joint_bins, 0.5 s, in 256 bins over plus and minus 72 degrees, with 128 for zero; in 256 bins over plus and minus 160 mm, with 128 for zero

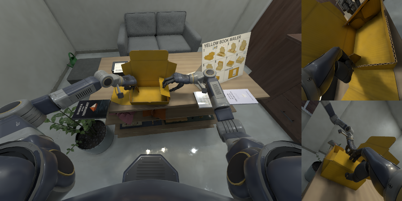R joints 35 50 -45 58 110 -89 -83, 535 -107 83, 1 65 -76, 2 76 65, 47, tips 15 16 125, 24 78 125, 6 77 125, -10 40 66, -21 39 60. L joints 48 74 -95 89 76 -38 -22, 572 122 35, 29 1 -96, -50 85 -14, 0, tips 21 -44 80, 17 -48 125, 6 -44 74, -10 -41 66, -22 -39 60. Torso joints 502. Base. Head 0 54. Camera 103 0 553, 58 0 -81, 0 -100 0

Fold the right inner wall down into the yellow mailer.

128 136 116 137 112 134 142 125 128 128 128 127 128 128 128 128 128 128 128 128 128 128 128 128 128 128 128 128 128 128 0 128 128 128 128 128 128 128 128 127 128 128 128 128 128 128 127 128 128 128 128 128
